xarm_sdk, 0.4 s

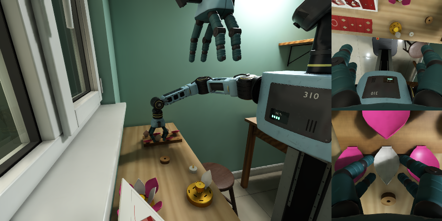R 436 -511 59, 0 0 -100, -100 8 0, 42, tips 19 -29 132, 19 29 131, -19 29 131, -19 -29 132. L 411 -28 512, 0 0 -100, 0 -100 0, 112, tips 19 66 131, 19 -66 131, -19 -66 131, -19 66 131. Base. Camera 631 314 498, -27 -92 -30, -96 29 -3
right.set_servo_cartesian([436.2, -510.9, 58.9, -180.0, 0.0, -94.4])
right.set_gripper_position(316)
right.move_thumb(18.7, -28.8, 131.5)
right.move_index(18.6, 28.9, 131.3)
right.move_middle(-18.6, 28.5, 130.9)
right.move_ring(-18.6, -29.1, 131.5)
left.set_servo_cartesian([411.3, -28.4, 511.8, -179.9, 0.1, 0.0])
left.set_gripper_position(850)
left.move_thumb(18.6, 66.1, 131.0)
left.move_index(18.6, -66.1, 131.0)
left.move_middle(-18.6, -66.1, 131.0)
left.move_ring(-18.6, 66.1, 131.0)
base.move(0.0, 0.0, 0.0)

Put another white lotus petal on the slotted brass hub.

right.set_servo_cartesian([436.1, -510.9, 59.1, -180.0, 0.0, -94.4])
right.set_gripper_position(182)
right.move_thumb(18.7, -23.7, 130.2)
right.move_index(18.6, 22.6, 130.3)
right.move_middle(-18.6, 22.4, 129.8)
right.move_ring(-18.6, -21.8, 129.9)
left.set_servo_cartesian([411.2, -28.3, 511.8, -179.9, 0.1, 0.0])
